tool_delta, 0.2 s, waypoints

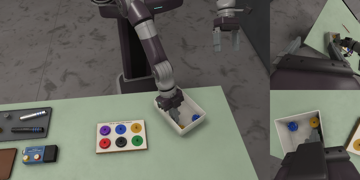R 129 783 445, 25 89 -38, -83 0 -55, 0. L 350 621 673, 5 69 -72, -88 -32 -36, 94. Camera 1669, -4 79 61, 100 5 0

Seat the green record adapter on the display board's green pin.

R497498505500500500500 L500500500500500500500
